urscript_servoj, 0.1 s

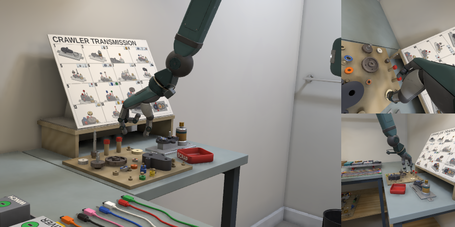R joints -3 61 98 -19 -14, 659 33 86, 7 -14 -99, 97 24 4, 30, tips 15 16 124, 15 78 125, 6 44 74. Torso joints 852. Base. Camera 125 1036 336, 39 -91 -17, -92 -40 5
servoj([-0.0440, 1.0641, 1.7066, -0.3267, -0.2482])
rq_move(176)
set_thumb([0.015, 0.016, 0.124])
set_index([0.015, 0.078, 0.125])
set_middle([0.006, 0.044, 0.074])
set_torso([0.852])
set_base([0.000, 0.000, 0.0000])

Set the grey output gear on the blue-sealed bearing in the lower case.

servoj([-0.1126, 1.0820, 1.6515, -0.2830, -0.1512])
rq_move(185)
set_thumb([0.015, 0.018, 0.124])
set_index([0.015, 0.075, 0.125])
